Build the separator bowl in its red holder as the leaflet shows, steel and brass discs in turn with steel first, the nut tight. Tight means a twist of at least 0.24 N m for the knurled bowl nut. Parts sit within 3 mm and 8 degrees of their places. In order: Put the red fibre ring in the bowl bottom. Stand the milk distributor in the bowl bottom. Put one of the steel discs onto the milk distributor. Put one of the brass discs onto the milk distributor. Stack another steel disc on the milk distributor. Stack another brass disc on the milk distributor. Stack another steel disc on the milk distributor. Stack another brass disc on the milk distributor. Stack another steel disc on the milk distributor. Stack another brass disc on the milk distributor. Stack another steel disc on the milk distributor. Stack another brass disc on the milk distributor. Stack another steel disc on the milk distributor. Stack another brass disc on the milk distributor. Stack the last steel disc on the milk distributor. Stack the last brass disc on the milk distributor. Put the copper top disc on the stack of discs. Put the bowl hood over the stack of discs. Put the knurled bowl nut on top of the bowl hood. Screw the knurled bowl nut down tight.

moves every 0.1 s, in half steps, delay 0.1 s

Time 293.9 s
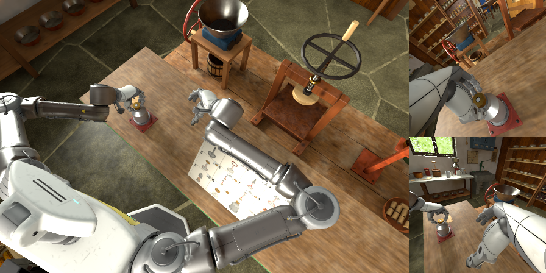C566 R488699366450587501502500600085t510500634i526602636m507601635r489544571e568661269 L420747401500600500440500420038t514477634i526423635m506422635r489457571e316697365

Li500505500m500505500
Lt500497500i500505500m500505500
Lt500497500i500505500m500499500
Lt500499500i499501500m500501499
Lt501486497i498506498m500508497r500499499
Lt502478494i498511497m500513496r500500497
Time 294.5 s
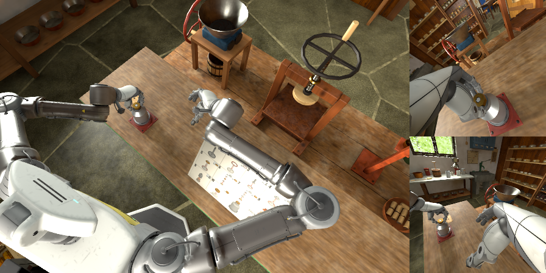C566 R488699366450587501502500600085t510500634i526602636m507601635r489544571e568661269 L420747401500600500440500420030t515474634i526429636m506426635r489457571e316697365

Lt502479494i499511497m500512496r500500497
Lt502477493i498512496m499513495r500500497
Lt502477493i498511496r500500497
Lt502477493r500500497
Lt501477493r500500497
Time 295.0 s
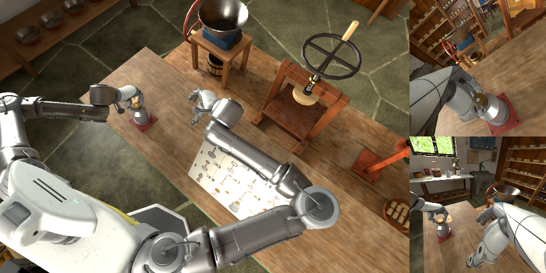C566 R488699366450587501502500600085t510500634i526602636m507601635r489544571e568661269 L420747401500600500440500420026t515472634i525430635m506428635r489456567e316697365

L500498498500512500500t501477493r500499497
L500498498500526500500t501477493r500499497
L500498496500534500500t501476493
L500498496500538500500t501477493r500499498
L500498498500538498500t501475492i498512497m501514495
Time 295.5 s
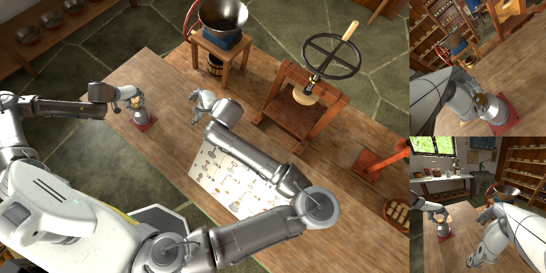C566 R488699366450587501502500600085t510500634i526602636m507601635r489544571e568661269 L420747401500600500428500431026t515472634i525431635m506428635r489456562e314694365

L500498498500538498500t501473491i498513496r500499499
L500498496500538500500t501475492i499512497r500498499
L500498498500538500500t501471490i498514495m500515494
L500498498500538500500t502468488i498515495m499517493
L500498498500540500500t502467488
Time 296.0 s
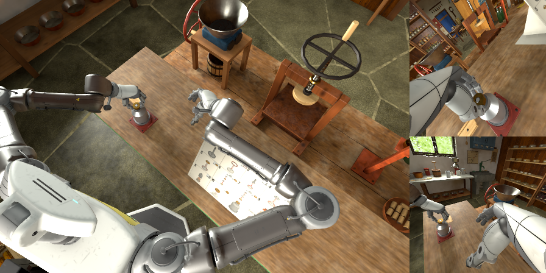C566 R488699366450587501502500600085t510500634i526602636m507601635r489544571e568661269 L420747401500600500408500460025t515471634i526431635m507429635r489453560e312686366

L500498496500540500500t502467488
L500498498500538500500t502468488
L500498498500528500500t501468488
L502498498500514500500t501468488
Lt501468488
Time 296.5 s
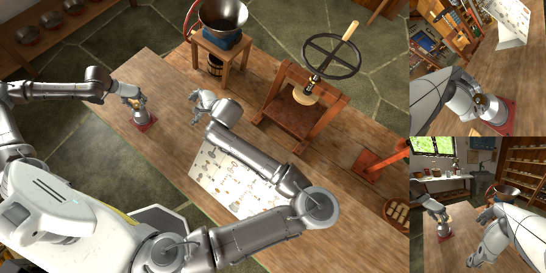C566 R488699366450587501502500600085t510500634i526602636m507601635r489544571e568661269 L419747400500600500400500491024t515470633i526431635m505429635r489453560e314680368

Lt501468488
Lt501468488
L502498500t501468488
Lt501468488
Lt500468488
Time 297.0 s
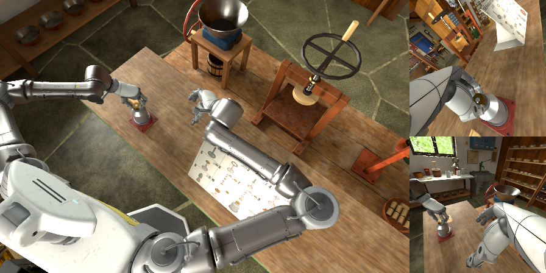C566 R488699366450587501502500600085t510500634i526602636m507601635r489544571e568661269 L419747400500600500400500492024t515470633i526431635m505429635r489453560e314679368

Lt500468488
Lt500468488
Lt500468488
L500498500500512500500t500468488
L500498500500528502500t500468488
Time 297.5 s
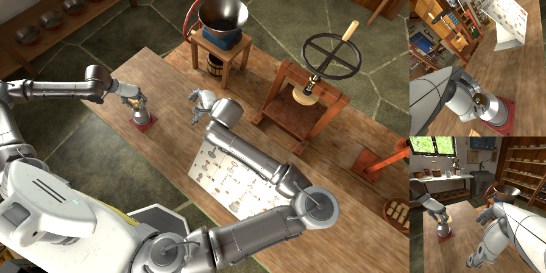C566 R488699366450587501502500600085t510500634i526602636m507601635r489544571e568661269 L419747400500600500400500492024t515471633i526431635m505429635r489453560e314679368

L500500500500536502500t499469488e524494518
L502500498500540500500t499469488
L502498500500532500500t499469488i498515495
Lt499469488
Lt499469488
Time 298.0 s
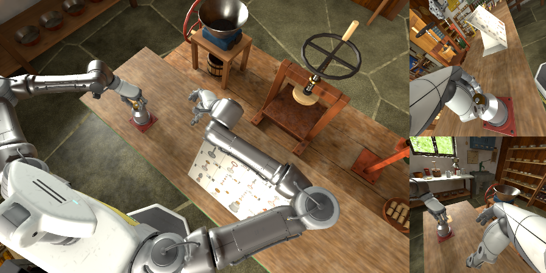C566 R488699366450587501502500600085t510500634i526602636m507601635r489544571e568661269 L419747400500600500402500518024t515470633i526431635m505428635r489453560e318678371

Lt499469488
Lt498471490
L502498502502502500500t499485496i499507498m501508497
L502498504502498500500t500500499i500499500m500501500
Lt500501500m500499500
hold
